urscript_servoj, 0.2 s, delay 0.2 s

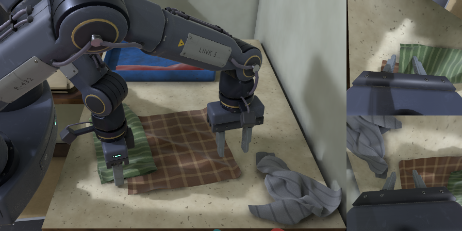R joints -6 56 7 69 -31 59 -68, 601 -123 77, 5 -1 -100, -99 -9 -5, 46. L joints -73 68 -34 99 27 41 40, 336 -108 19, 0 6 -100, -19 98 6, 46. Torso joints 489. Base. Camera 398 -712 611, 9 80 -59, 99 -11 0
servoj([-0.1047, 0.9757, 0.1197, 1.2095, -0.5454, 1.0370, -1.1946]) # right
rq_move(149) # right
servoj([-1.2709, 1.1815, -0.5958, 1.7296, 0.4651, 0.7156, 0.6972]) # left
rq_move(149) # left
set_torso([0.489])
set_base([0.000, 0.000, 0.0000])

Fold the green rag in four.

servoj([-1.2668, 1.1876, -0.5916, 1.7306, 0.4676, 0.7074, 0.6951]) # left
